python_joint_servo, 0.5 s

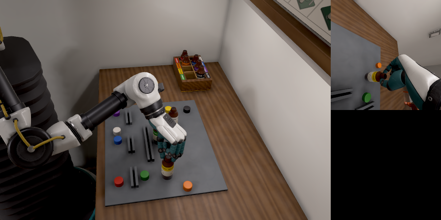R joints -1 39 105 -1 -96 52, 357 -523 103, -26 -19 -95, 58 -81 0, 8, tips 15 29 125, 16 62 126, 6 43 74, -10 40 66, -21 39 60. Torso joints 447. Base. Camera 59 -920 735, 43 61 -67, 83 -55 3
arm.servo_j([-0.019, 0.684, 1.835, -0.022, -1.681, 0.899])
arm.gripper.move(0.008)
arm.move_thumb(0.015, 0.029, 0.125)
arm.move_index(0.016, 0.062, 0.126)
arm.move_middle(0.006, 0.043, 0.074)
arm.move_ring(-0.010, 0.040, 0.066)
arm.move_little(-0.021, 0.039, 0.060)
torso.move(0.447)
base.move(0.000, 0.000, 0.000)

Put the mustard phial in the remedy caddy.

arm.gripper.move(0.000)
arm.move_thumb(0.016, 0.043, 0.121)
arm.move_index(0.018, 0.047, 0.121)
arm.move_middle(0.006, 0.043, 0.071)
arm.move_ring(-0.010, 0.040, 0.063)
arm.move_little(-0.021, 0.039, 0.057)
base.move(0.000, 0.000, -0.001)
